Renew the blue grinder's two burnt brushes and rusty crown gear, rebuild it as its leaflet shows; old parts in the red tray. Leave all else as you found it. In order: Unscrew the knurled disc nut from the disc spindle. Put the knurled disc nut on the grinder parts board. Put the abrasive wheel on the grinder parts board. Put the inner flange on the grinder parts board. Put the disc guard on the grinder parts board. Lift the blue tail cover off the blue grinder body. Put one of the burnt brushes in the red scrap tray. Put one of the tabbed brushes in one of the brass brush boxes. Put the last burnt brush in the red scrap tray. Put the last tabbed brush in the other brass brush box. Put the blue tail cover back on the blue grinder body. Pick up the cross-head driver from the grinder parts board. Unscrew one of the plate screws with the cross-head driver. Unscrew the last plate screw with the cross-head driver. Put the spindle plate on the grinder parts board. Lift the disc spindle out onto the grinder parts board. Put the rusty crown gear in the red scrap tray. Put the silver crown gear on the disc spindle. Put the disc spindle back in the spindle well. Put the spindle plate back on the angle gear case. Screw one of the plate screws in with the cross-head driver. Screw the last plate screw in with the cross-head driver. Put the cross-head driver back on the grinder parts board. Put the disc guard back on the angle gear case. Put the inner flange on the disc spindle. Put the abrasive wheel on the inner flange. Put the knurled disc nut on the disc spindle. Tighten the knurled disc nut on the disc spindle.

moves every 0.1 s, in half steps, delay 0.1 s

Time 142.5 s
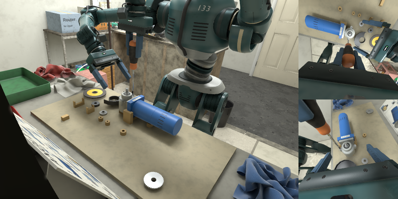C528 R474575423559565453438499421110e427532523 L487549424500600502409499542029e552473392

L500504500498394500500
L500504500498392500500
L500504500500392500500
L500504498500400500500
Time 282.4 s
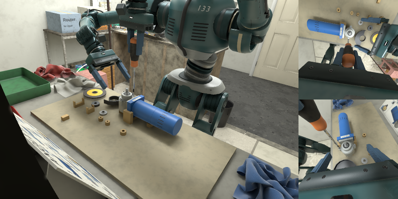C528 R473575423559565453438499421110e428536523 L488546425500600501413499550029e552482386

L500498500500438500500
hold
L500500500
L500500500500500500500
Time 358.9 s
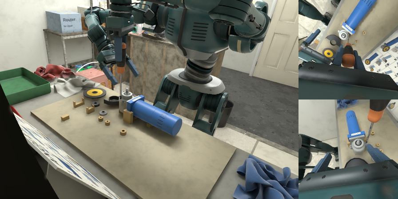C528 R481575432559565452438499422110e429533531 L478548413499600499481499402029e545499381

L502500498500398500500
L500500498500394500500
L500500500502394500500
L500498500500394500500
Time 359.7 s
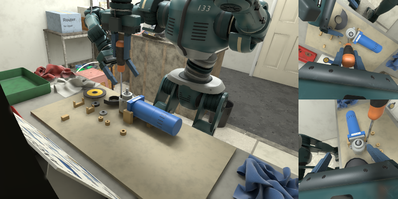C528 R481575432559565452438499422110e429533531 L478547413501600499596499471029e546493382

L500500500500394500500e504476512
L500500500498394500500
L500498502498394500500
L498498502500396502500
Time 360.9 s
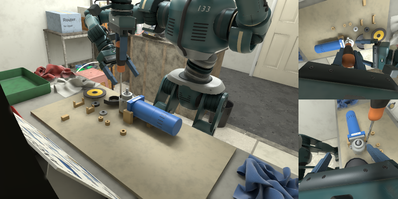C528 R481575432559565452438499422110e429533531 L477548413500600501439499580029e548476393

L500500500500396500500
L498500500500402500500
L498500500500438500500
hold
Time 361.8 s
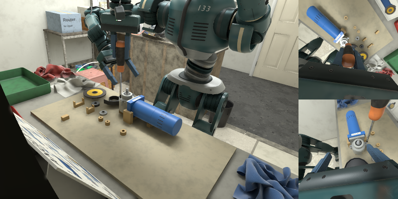C528 R481575432559565452438499422110e429533531 L477548413499600501401499514029e548472397

L504506501
L502510500
L500512500500506500500
L500510500500542500500
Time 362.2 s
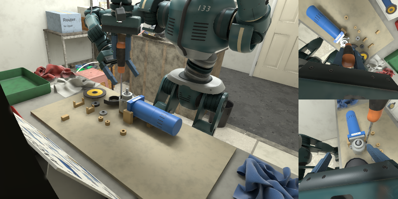C528 R481575432559565452438499422110e429533531 L478549413499600501401499515029e548473397

L502506500500582498500
L502506500502600498500e499524478
L502506500502602498500
L502506502500602498500
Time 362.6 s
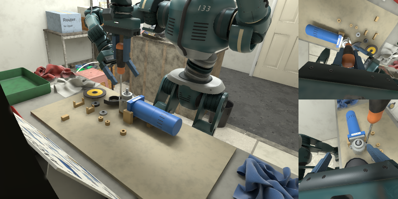C528 R481575432559566452438499422110e429533531 L478549413500600501426499568029e548477392

L502506500502602500500
L502506500502602498500
L502506500502602498500
L502506500502604498500
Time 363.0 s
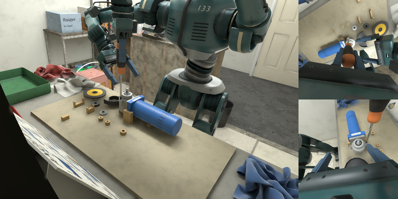C528 R481575432559566452438499422110e429533531 L478549413501600500494500600029e548483388

L502504500502604498500e498522486
L502504500502602498500
L502504500502602498500
L502504500502602498500
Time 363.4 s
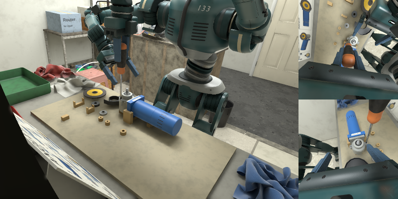C528 R481575432559565452438499422110e429533531 L478549413501600499565500576029e547488385

L502504500502602498500
L500504500500602498500
L500504500500604498500e497518494
L500504500502604498500
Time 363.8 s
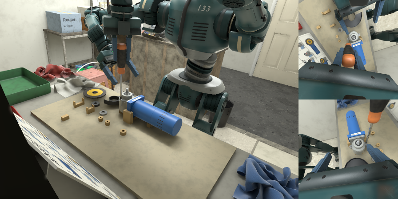C528 R481575432559566452438499422110e429533531 L478549413500600498599500510029e547492383

L502504500502596498500
L502504500500560500500
L502504502500524500500
hold
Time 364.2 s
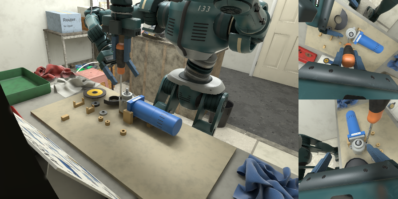C528 R481575432559565452438499422110e429533531 L478549413499600498590500457029e547495382

hold
L500504500502538498500
L500504500502566498500
L500504502500550498500
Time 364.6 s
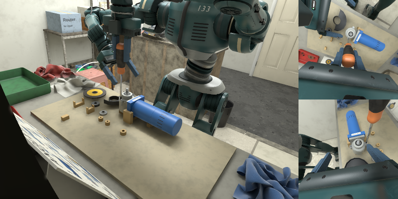C528 R481575432559565452438499422110e429533531 L478549413499600499581500442029e546496381

hold
hold
L502504500
R498496498500500500460
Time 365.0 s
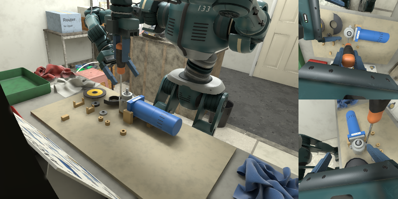C528 R481575432559565452438499422110e429533531 L478549413499600498573499431029e546497381

R488478500500500502460
R476454502502500502460
R466428501502500502460 L502506500500492498500
R458412502502500502461 L502502500500482498500
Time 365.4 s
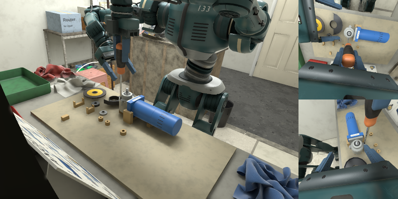C528 R478568433558566453438499422085e429530532 L478549413499600498573499432029e546497381

R454406501 L502488500502486498500
R453406499 L502472500
R454406501500500502500 L502460500
R454406501e494470487 L500462500500500502500e507476505
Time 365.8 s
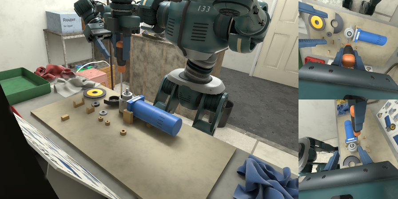C528 R469550433557567453438499422054e428526533 L478547413500600499578499438029e546495382

R454404503502500502500 L504476497508500513500
R454406503 L507490493518500524500
R456408503502500502500 L512498488524500529500
R458414502 L514502484524500529500
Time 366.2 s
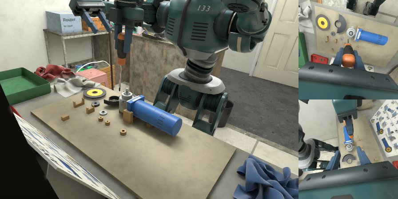C528 R457526433556569454438499422051e427519527 L480541412488599508577514438029e556496375

R464430501 L514504486522500527500
R472450500500500502500 L514504486522500527500
R486474500 L514504486524500527500
L512502488524500529500
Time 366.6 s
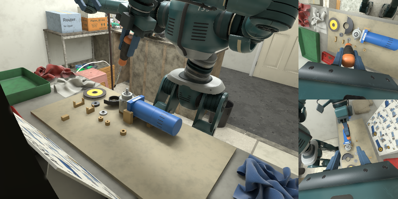C528 R450512434556570455438499422051e426515522 L483542409467591524572541443029e571505366

L509500493523500529500
L505498495520500525500
L502500498512500514500
L500500498505500505500
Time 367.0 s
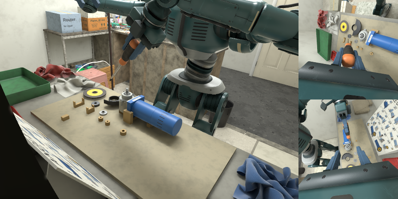C528 R450512434556570455438499422051e426515522 L485542407450578538561562451029e582514362

hold
hold
R516520487
R533540475
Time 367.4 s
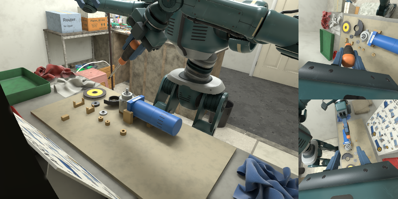C528 R450513433555570454438499422051e426516522 L484542407450577539561563452029e582515362

R540548470e499506492
R538544470
R538544470
R538546470
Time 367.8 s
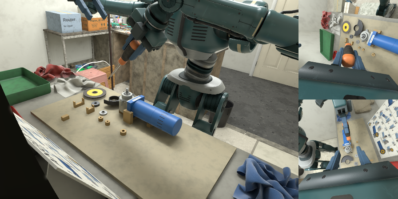C528 R457522428555570455438499422051e426517521 L484542407450577539561563452029e582515362

R538546470
R536548470
R536546470
R536546468
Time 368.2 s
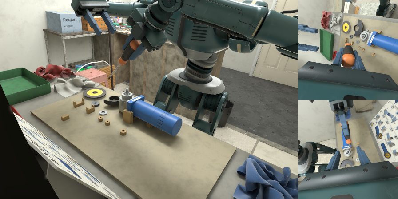C528 R466532421556570455438499422051e425520517 L484542407450577539561563452029e582515362

R536544468
R538544472
R538544472
R534544473
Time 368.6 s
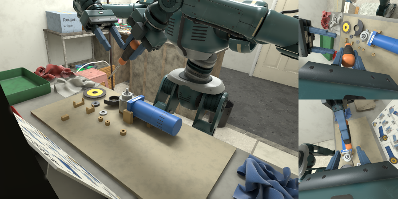C528 R475543414556570455438499422051e425525509 L484542407450577539561563452029e582515362

R525530478
R514518488
R509512493
R509512495
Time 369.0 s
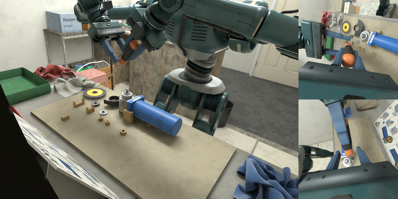C528 R480549410556570455438499422051e426527505 L484542407450577539561563452029e582515362

R506508497
hold
hold
R500500500500500500460
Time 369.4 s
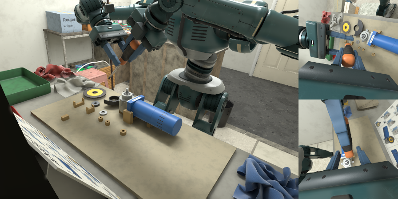C528 R481551409556570455438499422051e426527504 L484542407450577539561563452029e582515362

R500500500500500500460
R500500500500500500460
R500500500500500500460
hold
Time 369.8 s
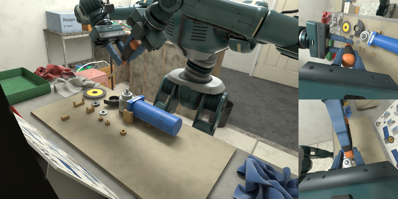C528 R481551409555570454438499422028e426527504 L485542407450577539561563452029e582515362

hold
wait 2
L500500500500498500523
hold
hold
